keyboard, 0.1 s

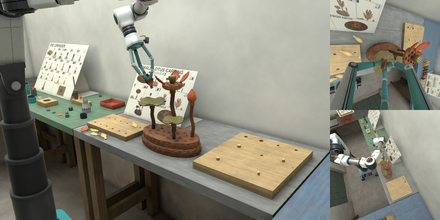R -83 265 1281, 35 88 -31, 22 -40 -89, 3, tips 0 -16 198, 3 1 200, -4 1 200. Base. Camera 543, -1 31 95, 100 4 0

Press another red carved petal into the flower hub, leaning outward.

> d12 r13 s10 k4 q5 j1 z11
